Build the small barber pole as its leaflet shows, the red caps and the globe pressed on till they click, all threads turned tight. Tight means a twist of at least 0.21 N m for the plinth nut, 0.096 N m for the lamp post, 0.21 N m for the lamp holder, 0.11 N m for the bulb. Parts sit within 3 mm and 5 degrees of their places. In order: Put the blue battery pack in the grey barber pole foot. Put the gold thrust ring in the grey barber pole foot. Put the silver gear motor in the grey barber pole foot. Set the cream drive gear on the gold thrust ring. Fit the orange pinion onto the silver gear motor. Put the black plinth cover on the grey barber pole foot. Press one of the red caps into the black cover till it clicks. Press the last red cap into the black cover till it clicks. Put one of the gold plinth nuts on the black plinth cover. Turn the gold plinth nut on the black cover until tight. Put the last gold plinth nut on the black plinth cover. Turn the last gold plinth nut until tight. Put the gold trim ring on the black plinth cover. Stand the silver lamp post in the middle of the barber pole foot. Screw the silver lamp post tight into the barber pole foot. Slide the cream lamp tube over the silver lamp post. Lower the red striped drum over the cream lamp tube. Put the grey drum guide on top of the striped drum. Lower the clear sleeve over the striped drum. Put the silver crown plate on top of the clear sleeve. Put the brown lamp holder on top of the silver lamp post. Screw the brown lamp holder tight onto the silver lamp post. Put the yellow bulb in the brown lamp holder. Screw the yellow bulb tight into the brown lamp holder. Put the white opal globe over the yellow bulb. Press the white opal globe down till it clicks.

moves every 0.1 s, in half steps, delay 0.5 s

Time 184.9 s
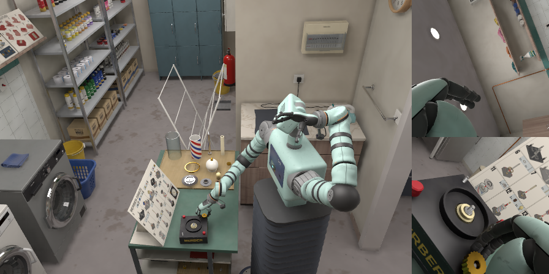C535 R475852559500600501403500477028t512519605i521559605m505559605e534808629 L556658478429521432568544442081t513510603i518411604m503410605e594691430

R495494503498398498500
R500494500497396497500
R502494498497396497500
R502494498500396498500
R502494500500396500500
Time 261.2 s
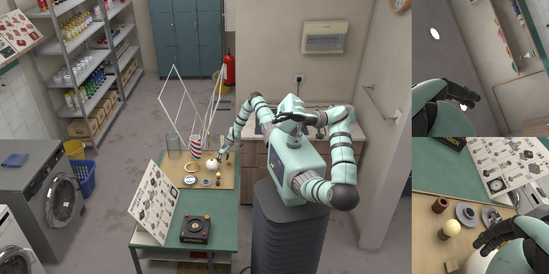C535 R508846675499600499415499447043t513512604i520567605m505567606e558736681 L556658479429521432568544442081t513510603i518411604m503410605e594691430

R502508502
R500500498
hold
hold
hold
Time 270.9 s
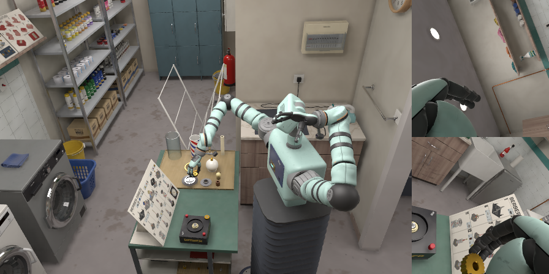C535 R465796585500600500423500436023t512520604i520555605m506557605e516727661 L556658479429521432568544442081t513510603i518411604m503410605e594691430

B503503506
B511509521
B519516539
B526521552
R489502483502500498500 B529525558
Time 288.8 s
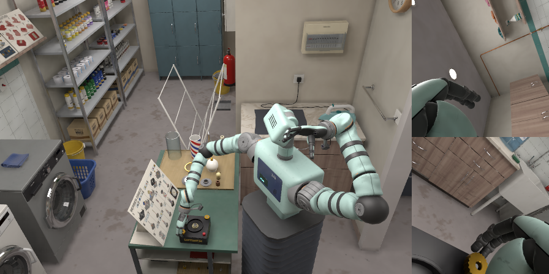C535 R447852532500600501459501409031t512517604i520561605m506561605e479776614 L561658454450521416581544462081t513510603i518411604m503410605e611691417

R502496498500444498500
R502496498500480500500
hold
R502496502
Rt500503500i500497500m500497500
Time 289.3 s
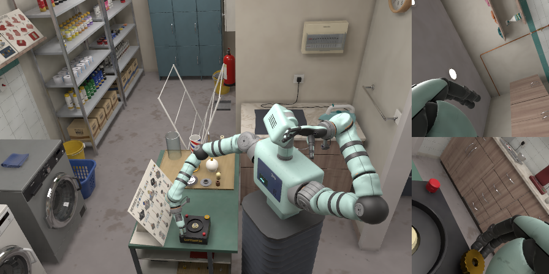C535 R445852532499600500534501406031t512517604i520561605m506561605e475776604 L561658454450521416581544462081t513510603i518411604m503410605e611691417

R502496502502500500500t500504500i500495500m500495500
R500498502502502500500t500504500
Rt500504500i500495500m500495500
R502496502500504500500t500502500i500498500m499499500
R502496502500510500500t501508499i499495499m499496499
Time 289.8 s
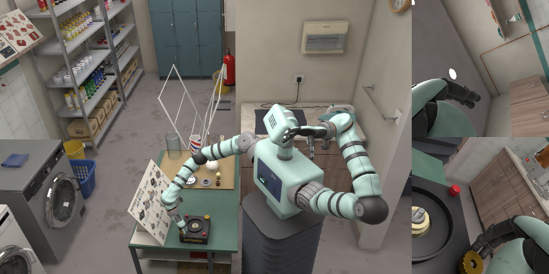C535 R445851532500600499557499418031t512517604i520561605m506561605e473777599 L561658453450521416581544462081t513510603i518411604m503410605e611691417

R500498502500522500500t501514496i499493498m499493497
R500498502500554500500t502516496i498492498
R500498502500584500500t502517495i498490497m500492497e511474557
R502498502500588502500
R502498502500578502500t501516496
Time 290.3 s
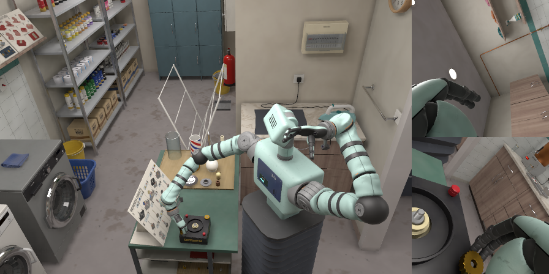C535 R445851532500600500555500417025t512520604i521558606m506557606e473777599 L561658453450521416581544462081t513510603i518411604m503410605e611691417

R502498500498574500500e511494527
R504498498498574500500e538546532
R502498500500574500500
R502498500500584502500
R502498500500596504500t505517495
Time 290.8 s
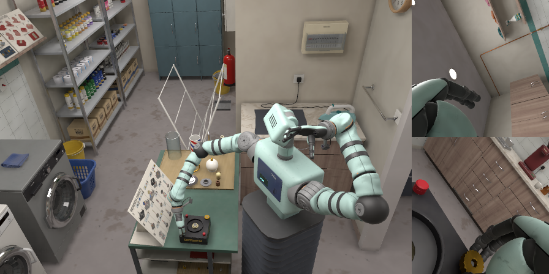C535 R445851532500600501504501400022t513522604i520557605m505556605e475772609 L561658454450521416581544462081t513510603i518411604m503410605e611691417

R500498500500604504500
R500498500500606502500
R500498500502604502500
R500498500502604502500
R500498500502604502500
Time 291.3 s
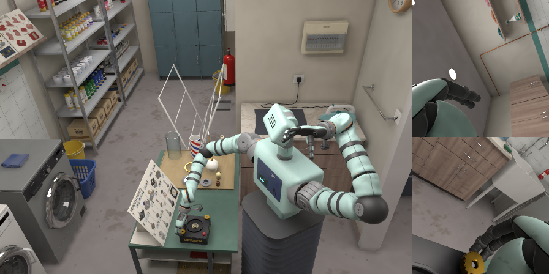C535 R446852532501600501437502423022t510521604i520556605m505556605e484782615 L561658454450521416581544462081t513510603i518411604m503410605e611691417

R500498498504604502500
R500498500504606500500e543530364
R498496500502604500500
R500498498504576500500
R502498498504534500500
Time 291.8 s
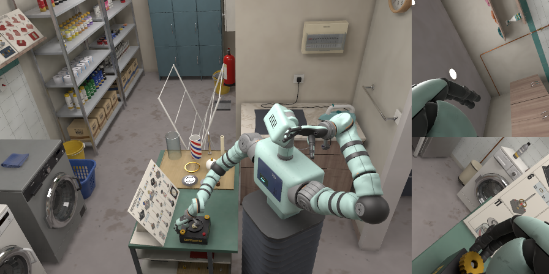C535 R445851532501600499400501509022t512521604i520556605m505555605e499805599 L561658454450521416581544462081t513510603i518411604m503410605e611691417

hold
hold
Rt504516496i499492498
Rt502508498i499496499m500497499
R500498500t499500500i499500500m500501500
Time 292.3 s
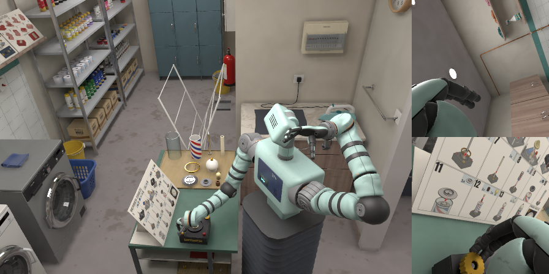C535 R445852532500600499446501584022t511521604i520556605m505555605e510812567 L562659453450521416581544462081t513510603i518411604m503410605e611691417

Rt500499500i500501500
Rt500498500i500501500m500501500
Rt501498500i500502500m500502500
Rt501497500i500503500m500502500
Rm500502500
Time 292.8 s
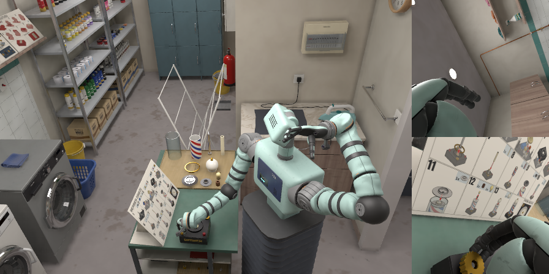C535 R446851532500600500449500586023t511521604i520557605m505556605e510812565 L561658453450521416581544462081t513510603i518411604m503410605e611691417

Rt500499500i500501500m500502500
R502498502500498500500t501500500
R502498502500494500500
R500496502500466500500
R498496502500428500500i500501500
R498498504498404500500
R502498504498396498500e448468639
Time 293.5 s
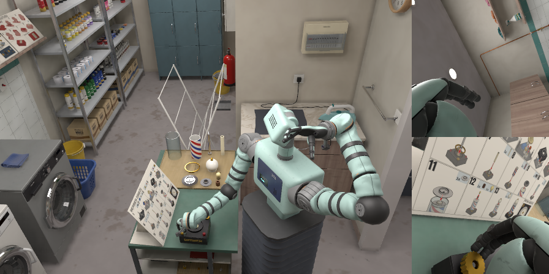C535 R445852532500600500448500586031t511517604i520561605m505560605e510812565 L561658453450521416581544462081t513510603i518411604m503410605e611691417

R504498504500394498500
R502498504498394498500
R500498502498394498500e441418601
R500496500498394498500
R502496500498394496500
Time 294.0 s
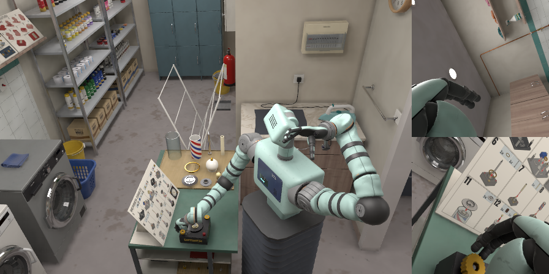C535 R445851532499600501411499545031t512517604i520561605m505561605e506812582 L561659453450521416581544462081t513510603i518411604m503410605e611691417

R502496500498394496500
R500494502498404498500
R498494502496418498500e439408489
R496494502498428498500
R492494504500432500500e469464474
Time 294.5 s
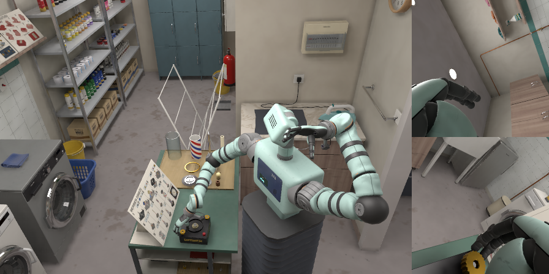C535 R446852532500600502414500449031t512517604i520561605m505561605e491794611 L561658454450521416581544462081t513510603i518411604m503410605e611691417

R496494502500428498500e495516478
R502494498498422498500
R502494498498412498500
R502496500498406498500
R502496498498436498500
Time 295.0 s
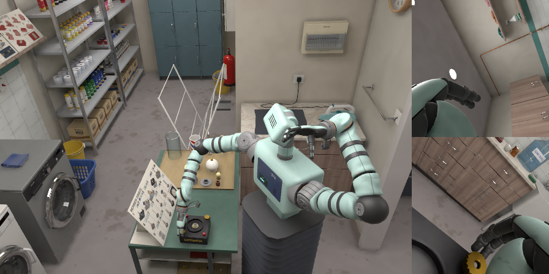C535 R446852533499600502478502402031t512517604i520561605m505561605e476771612 L561658454450521416581544462081t513510603i518411604m503410605e611691417

R500496498500476500500
hold
R502496502
Rt500502500i500498500m500497500
Rt500505500i500495500m500495500
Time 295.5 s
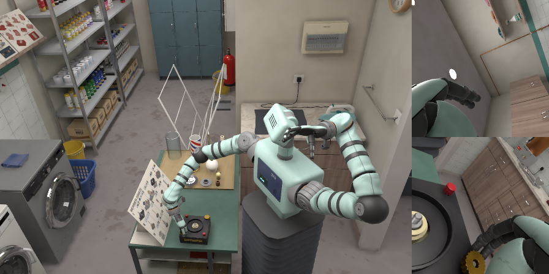C535 R446852532500600499552499415031t512517604i520561605m505561605e474777601 L561658454450521416581544462081t513510603i518411604m503410605e611691417

Ri500495500m500495500
Rt500504500i500495500m501495500
R502498500502504500500t501501500i500498500m500498499
R502498500502508500500t501508498i499496499m500496498
R502498502500516500500t502514496i499494498m500494497
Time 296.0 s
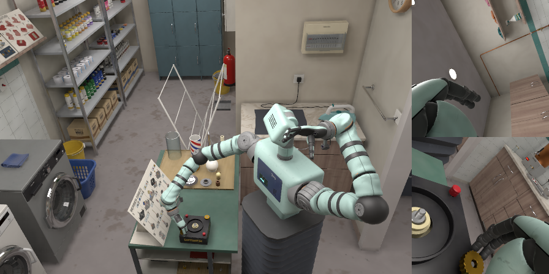C535 R445851532500600500556500417030t512518604i520561605m505560605e473777599 L561658453450521416581544462081t513510603i518411604m503410605e611691417

R502498502500548500500t502517495i499493497m500493497
R502498502500582502500i499491498m500492498
R502498502500588502500t502516496e507468552
R502496502500582502500
R504498500498578500500m500492497e508488528
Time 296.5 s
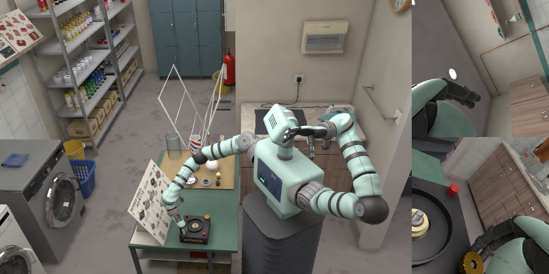C535 R446852532500600501553501415024t512520604i520557606m505556605e473777599 L561658453450521416581544462081t513510603i518411604m503410605e611691417

R506498498496576500500e538544534
R504498498498578500500
R502498500500586502500
R502498500500598502500
R502498500500604504500
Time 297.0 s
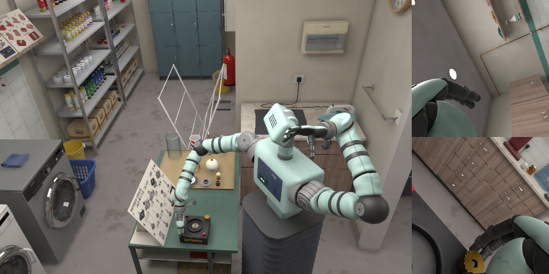C535 R446852532500600502485502401022t512522604i521557606m505557606e475771610 L561658454450521416581544462081t513510603i518411604m503410605e611691417

R502498500502606504500t505516496m499492497
R500498500502606502500
R500498500502604502500
R500498500502604502500
R500498498502604502500
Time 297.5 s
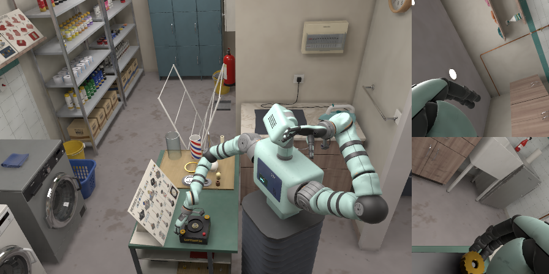C535 R446852532501600500417501444022t511521604i521556606m506556605e487788614 L561658454450521416581544462081t513510603i518411604m503410605e611691417

R500498500502604502500e545528364
R500496500504604502500
R502498498504576500500
R502498498504534500500
hold
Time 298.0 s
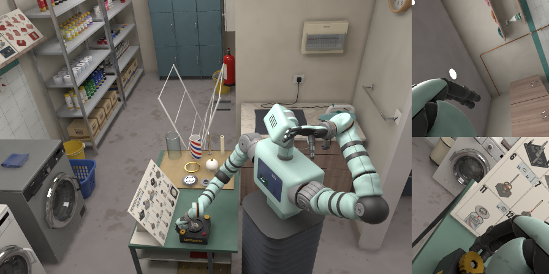C535 R445852532501600499408501538022t513521605i520556606m505555605e503810592 L561658454450521416581544462081t513510603i518411604m503410605e611691417

hold
Rt502515496m500493498
Rt501507498i499496499m500497499
Rt499500500i500501500m500501500
Rt500499500
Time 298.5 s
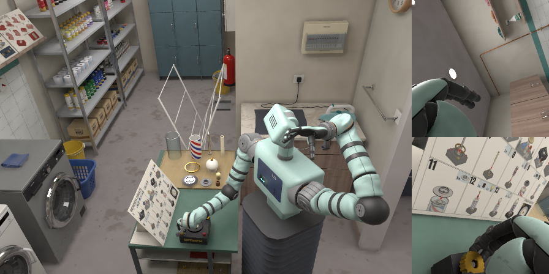C535 R446852532500600500449500586022t513522604i520557606m505556605e511813564 L561659453450521416581544462081t513510603i518411604m503410605e611691417

Rt500498500i500501500m500501500
Rt500498500i500502500m500502500
Rt500497500i500503500m500503500
hold
Ri500502500
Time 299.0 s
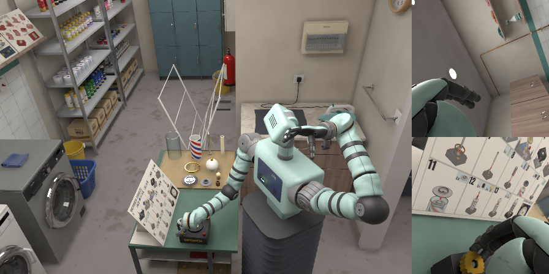C535 R446852532500600501449499586025t512521604i520558606m505557605e511813564 L561658453450521416581544462081t513510603i518411604m503410605e611691417

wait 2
R500498502500498500500m501500500
R502498502500494500500t501500500i499499500
R500498504498466500500
R498496504498428500500
R500496502498404500500e461490632
R502498502500396498500
R502500504500394498500
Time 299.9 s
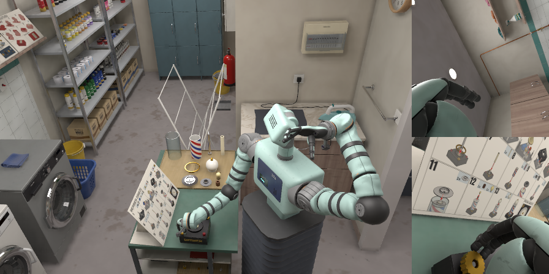C535 R446852532500600501448499585032t512517605i521562606m505561605e511812564 L561658453450521416581544462081t513510603i518411604m503410605e611691417

R502500502498394498500e439430621
R502498502498394496500
R500496502498394496500
R502496500498394496500
R502496500498394496500
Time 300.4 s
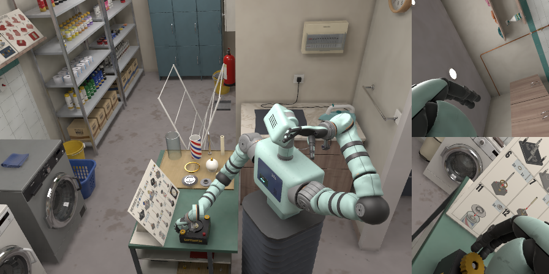C535 R445852532499600502403499526031t513517605i520561606m506561605e504811589 L561658453450521416581544462081t513510603i518411604m503410605e611691417

R500496502496404496500
R498494500496418498500e434404490
R496494502498426498500
R494494504500428498500e465458472
R494492500498426498500
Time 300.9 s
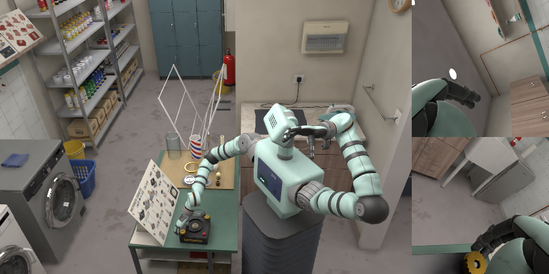C535 R446852532500600503426502432031t513517605i520561606m506561605e489790613 L561658454450521416581544462081t513510603i518411604m503410605e611691417

R502492498498422498500
R504494498498412498500
R502496498498408498500
R500496498498440500500
R500496498500478500500
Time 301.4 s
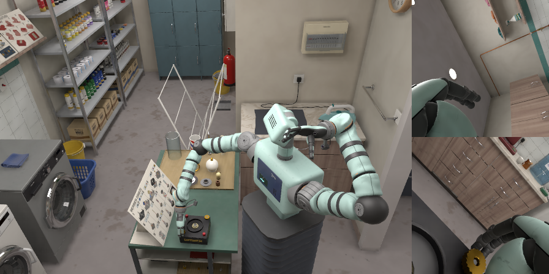C535 R445852533499600502493502400031t513517605i520561606m506561606e475770611 L561658453450521416581544462081t513510603i518411604m503410605e611691417

hold
hold
Rt500503500i500495500m500497500
Rt500505500i500493500m500494500
R500496502502502500500i500493500
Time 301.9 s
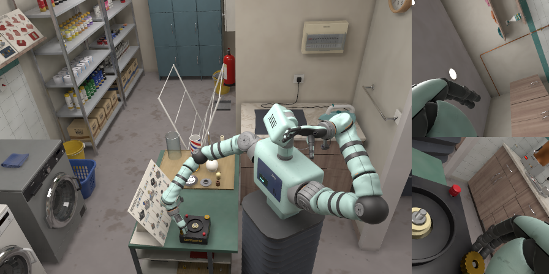C535 R446852532500600500556500417031t513517605i520561606m506561606e473777599 L561658453450521416581544462081t513510603i518411604m503410605e611691417

R500496502502504500500t500502500i500498499m500494500
R500498502500508500500t500504499i500495499m500498499
R502498502500518500500t500510497i499492497m499495497
R502498502500552502500t501516495i499489497m499493496
R500498502500584502500t502517495
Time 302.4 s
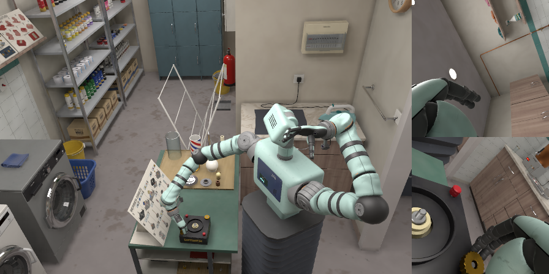C535 R446852532500600500557500418026t513519605i520557606m506558606e473777598 L561658454450521416581544462081t513510603i518411604m503410605e611691417

R500496504500586502500t502516496e505464550
R500496504498578502500m500494498
R502498502498572500500e505484524
R504498498498572500500i497489497m500493498e532534532
R504498498498576500500
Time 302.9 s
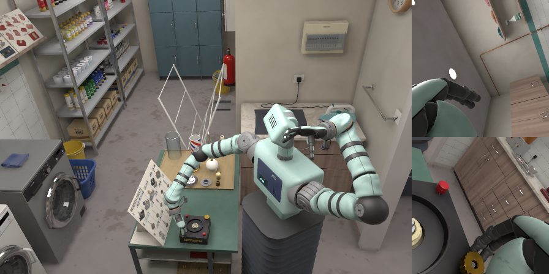C535 R446852532500600502530502405022t512521604i521556606m505556605e474776603 L561659453450521416581544462081t513510603i518411604m503410605e611691417

R502498500500582502500
R502498502500594502500
R500496502500604504500t505516496
R500498502502604504500
R500498500502604504500
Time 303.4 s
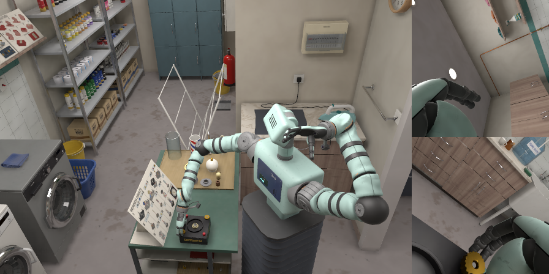C535 R446852532501600501459502409022t511521604i520555606m505556605e477773613 L561659453450521416581544462081t513510603i518411604m503410605e611691417

R502498500502606502500
R502498500502604502500
R500496500502604502500
R500496500502604502500
R500498500502604502500e542516360
